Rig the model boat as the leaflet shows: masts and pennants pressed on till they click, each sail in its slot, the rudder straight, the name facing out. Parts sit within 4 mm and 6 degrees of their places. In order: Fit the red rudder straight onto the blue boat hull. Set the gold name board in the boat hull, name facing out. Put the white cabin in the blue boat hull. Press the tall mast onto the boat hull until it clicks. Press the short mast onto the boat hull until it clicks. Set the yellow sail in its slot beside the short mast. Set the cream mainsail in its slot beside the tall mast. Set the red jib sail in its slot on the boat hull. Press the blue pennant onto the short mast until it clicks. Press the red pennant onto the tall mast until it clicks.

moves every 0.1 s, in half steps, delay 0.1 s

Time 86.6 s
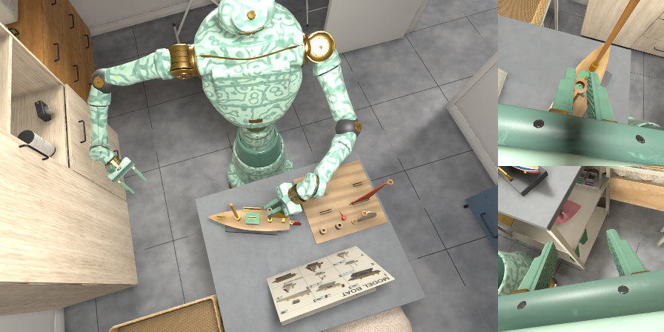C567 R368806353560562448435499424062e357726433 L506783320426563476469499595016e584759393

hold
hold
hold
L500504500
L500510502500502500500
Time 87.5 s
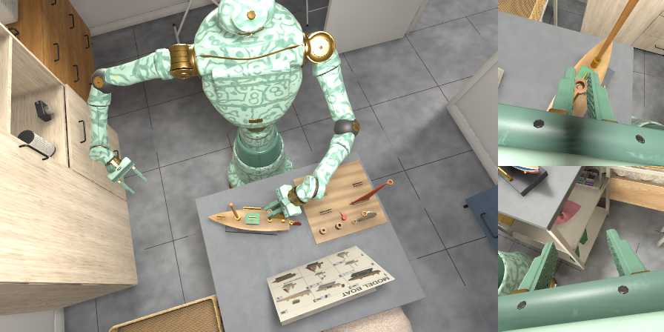C567 R368806353560562448435499424062e357726433 L506787320426563477470499595016e583761394

hold
hold
hold
hold
L500512500
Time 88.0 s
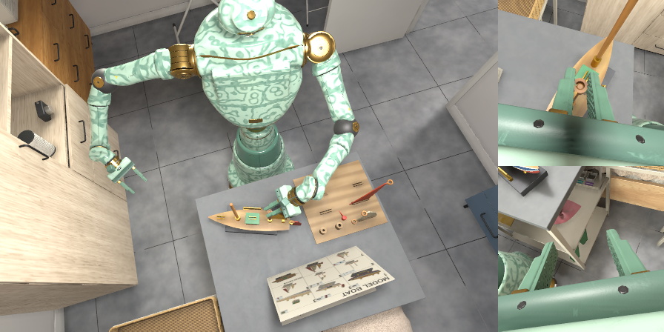C567 R368806353560562448435499424062e357726433 L506789320426563477470499595016e583761394

L500524500
L500526500
L500520500
L500516500
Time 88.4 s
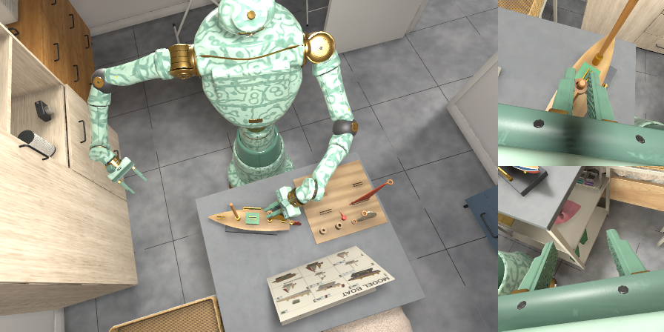C567 R368806353560562448435499424062e357726433 L506793320426563477470499595016e583762395

L500514500
L500512500
L500510500
L502506500
